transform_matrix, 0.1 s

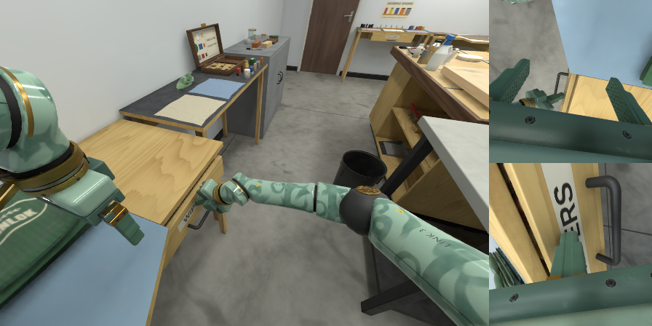R 562 135 766, 30 69 -66, -25 -61 -75, 0. L 346 214 1013, 1 0 -100, 40 91 0, 100. Base. Head -3 43. Camera 184 -4 1296, 73 -4 -68, -5 -100 0
right matrix: 0.921 -0.248 0.301 0.562 -0.390 -0.608 0.691 0.135 0.011 -0.754 -0.657 0.766; gripper: 0.000
left matrix: -0.915 0.404 0.007 0.346 0.404 0.915 -0.002 0.214 -0.007 0.000 -1.000 1.013; gripper: 0.100
base: 0.000 0.000 0.000
head: -0.053 0.750

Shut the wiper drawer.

right matrix: 0.921 -0.245 0.303 0.564 -0.389 -0.607 0.693 0.139 0.014 -0.756 -0.654 0.766
left matrix: -0.915 0.404 0.006 0.346 0.404 0.915 -0.003 0.214 -0.007 0.000 -1.000 1.013
head: -0.056 0.750
